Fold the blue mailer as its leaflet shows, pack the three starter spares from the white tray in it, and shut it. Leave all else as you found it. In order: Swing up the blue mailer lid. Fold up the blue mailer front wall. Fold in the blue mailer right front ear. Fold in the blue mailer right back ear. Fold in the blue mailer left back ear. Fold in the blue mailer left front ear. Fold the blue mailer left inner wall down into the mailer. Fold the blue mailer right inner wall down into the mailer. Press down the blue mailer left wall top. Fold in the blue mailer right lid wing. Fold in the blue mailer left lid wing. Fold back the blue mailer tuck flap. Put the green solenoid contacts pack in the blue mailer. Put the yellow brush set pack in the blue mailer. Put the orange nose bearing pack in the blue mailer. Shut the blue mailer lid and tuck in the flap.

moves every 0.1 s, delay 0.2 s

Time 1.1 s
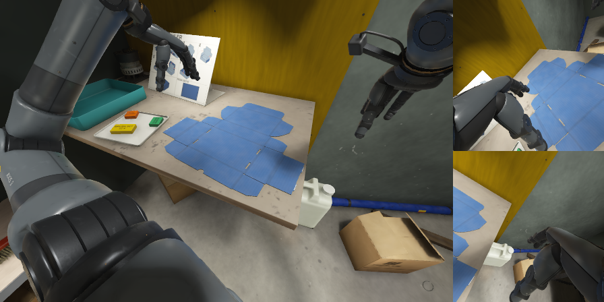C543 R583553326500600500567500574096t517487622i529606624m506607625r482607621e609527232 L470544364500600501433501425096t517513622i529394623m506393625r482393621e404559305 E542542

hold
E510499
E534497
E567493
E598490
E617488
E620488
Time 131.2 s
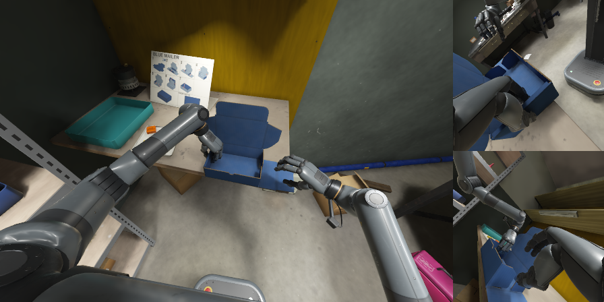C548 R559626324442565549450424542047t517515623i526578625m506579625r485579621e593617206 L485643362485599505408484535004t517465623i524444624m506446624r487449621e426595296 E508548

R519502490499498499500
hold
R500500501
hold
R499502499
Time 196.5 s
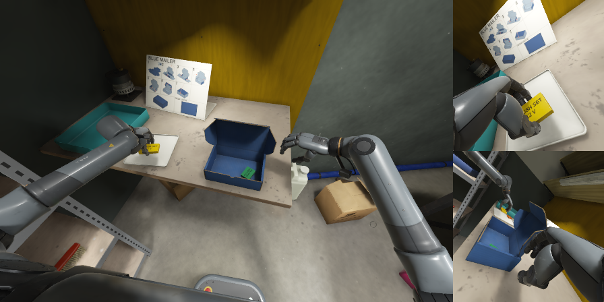C548 R563620346466591525426458552038t517519623i526574625m506574625r485574621e606608238 L420634369500600501501501400043t517485624i526426625m506425624r485426621e385583261 E508548

L541494483500519499500
L541494482500519499500
L540494482500519500500
L540494482500519500500
L540494482500519499500
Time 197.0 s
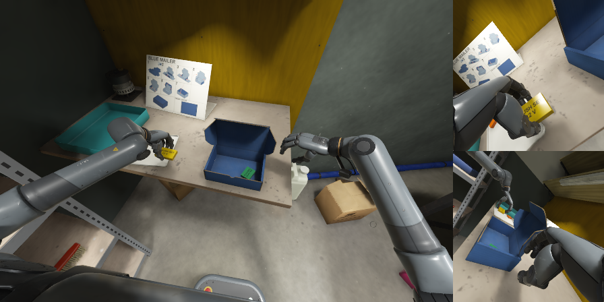C548 R563620345466591525426458552038t517519623i526574625m506574625r485574621e606608238 L445631358499600500461500408043t517485624i526426625m506425624r485426621e385581261 E508548

L542494482500518499500
L545495483499513500500
L547497484499508500500
L550498484
L551499484
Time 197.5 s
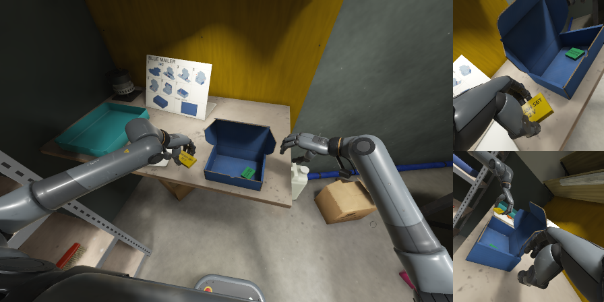C548 R563620345466591525426458552038t517519623i526574625m506574625r485574621e607608238 L467629350499600500438500421043t517485624i526426625m506425624r485426621e389585268 E508548

L552499485
L551500490500499499500
L548502506500495499500
L541504521500492500500
L525503517t501486498r500501500
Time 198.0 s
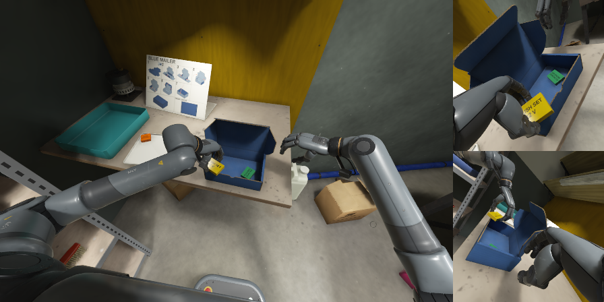C548 R563620346466591525426458552038t517519623i526574625m506574625r485574621e606608238 L495629343500600500439500421043t517485624i526426625m506426624r485426621e406597280 E508548

L508501506501498500500
hold
hold
hold
hold
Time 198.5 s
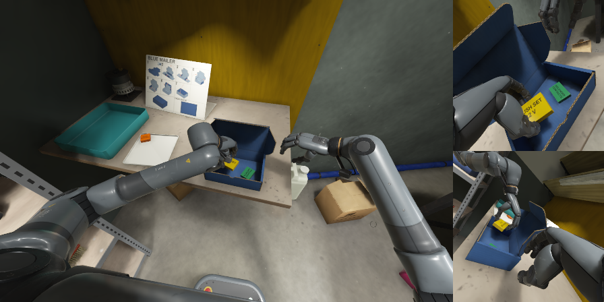C548 R563620345466591525426458552038t517519623i526574625m506574625r485574621e607608238 L503630349500600500444500417043t517485624i526426625m506425624r485426621e413599284 E508548

L501500501
L500500501
hold
hold
hold
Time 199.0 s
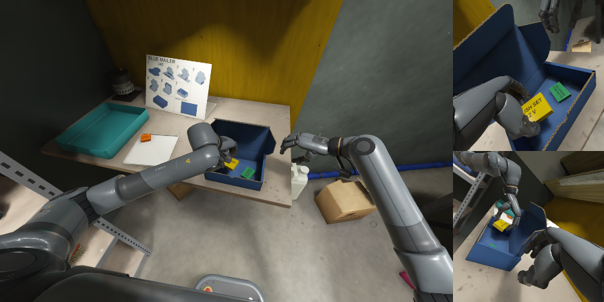C548 R563620345466591525426458552038t517519623i526574625m506574625r485574621e606608238 L503630349500600500444500417043t517485624i526426625m506425624r485426621e412599284 E508548

L502517507
L503533513500501500500
L503537511
L501533506
L500524502
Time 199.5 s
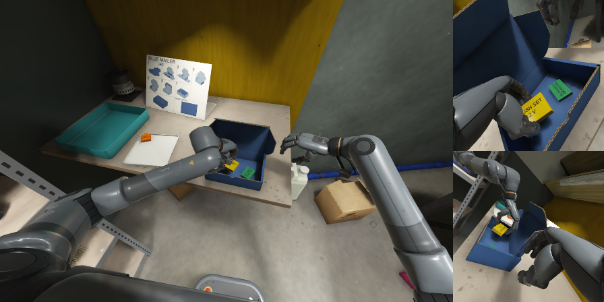C548 R563620345466591525426458552038t517519623i526574625m506574625r485574621e606608238 L504641353500600500443500418043t517485624i526426625m506425624r485426621e415602283 E508548

L500514499
L500506499
hold
hold
Lt501490499i500506499m500503500
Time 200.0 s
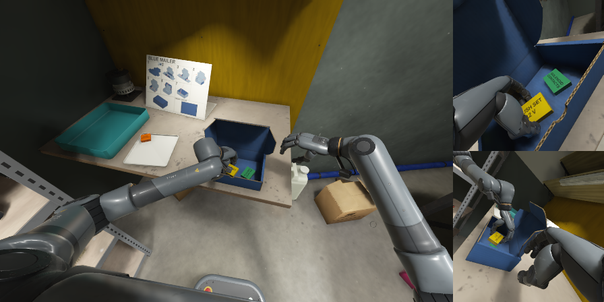C548 R563620345466591525426458552038t517519623i526574625m506574625r485574621e606608238 L504649354500600500443500418043t517485624i526426625m506425624r485426621e416604282 E508548

Lt500497500i500502500m500501500r500501500
Lt500501500i500499500m500499500r500499500
Lt500501500r500498500
Lt500501500i500498500m500498500r500497500
Lt500502500i500497500m500497500r500497500
Lt500505500i501493500m500494500r499493500
Lt500509500i501486500m500489500r499489500
Lt500507500i501486500r499490500
Lt500504500i501488499
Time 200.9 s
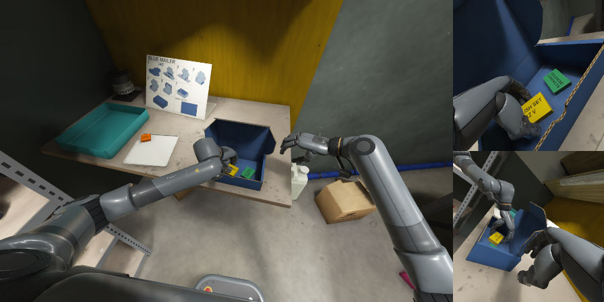C548 R563620345466591525426458552038t517519623i526574625m506574625r485574621e606608238 L504649354500600500443500418054t517490624i527420625m506420624r484420621e416604282 E508548

L500498500i500498500m500497500
L500484500i500503500m500498500
L500468499
L498458496t500499500e492485510
L493458491499501500500
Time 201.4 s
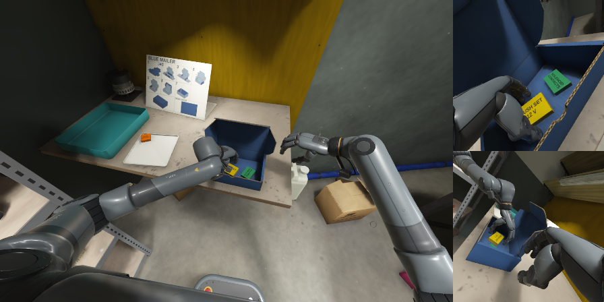C548 R563620345466591525426458552038t517519623i526574625m506574625r485574621e606608238 L504642353500600501443501418068t516496624i527411625m506412624r484412621e415602283 E508548

L480471480500504500500
L467488472500507500500
L458496481499506500500
L453499497499503500500
L451500509
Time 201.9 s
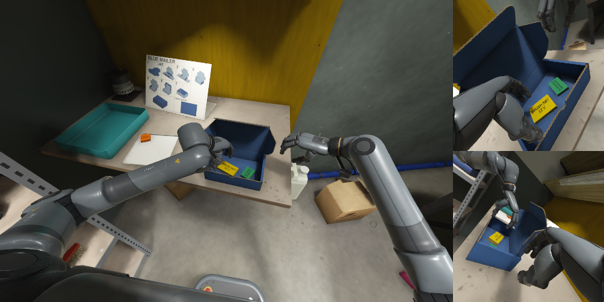C548 R563620345465591525426458552038t517519623i526574625m506574625r485574621e606608238 L494629344500600500438501422067t517495624i527411625m506411624r484412621e400594277 E508548

L450501515
L450501516
L450501517500499500500
L454502523500493500500
L458504529500485501500
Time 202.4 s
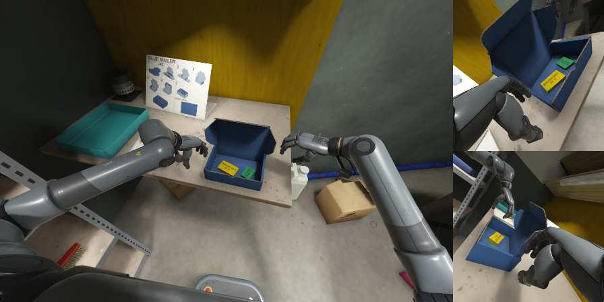C548 R563620345466591525426458552038t517519623i526574625m506574625r485574621e606608238 L464629351500600500437500422067t516495624i527411625m506411624r484412621e387582267 E508548

L461505531500482501500
L462505531500482500500
L462504531500482500500
L461505530500481501500
L461505530500481501500
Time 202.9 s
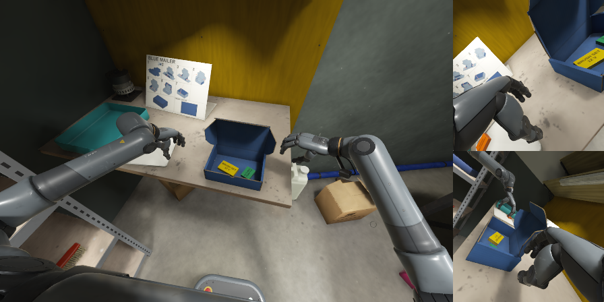C548 R563620345466591525426458552038t517519623i526574625m506574625r485574621e606608238 L442631368501600500464500407067t516495624i527411625m506411624r484412621e388582267 E508548

L461505531501482501500
L461505531501482501500
L462505530500482500500
L462505531500482500500
L462506530501482501500
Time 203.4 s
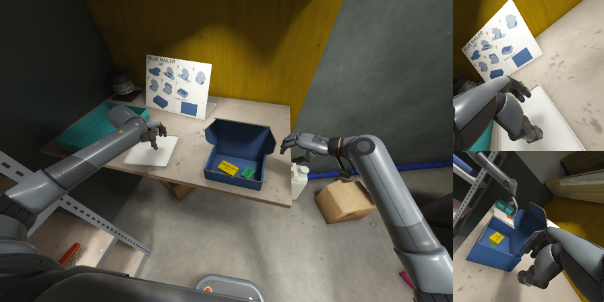C548 R563620345466591525426458552038t517519623i526574625m506574625r485574621e606608238 L420634385501600499499499400067t516495624i527411625m506411624r484412621e393585274 E508548

L465509526501485501500
L469512522500488501500
L472515517500490501500
L476516513501493501500
L486511507
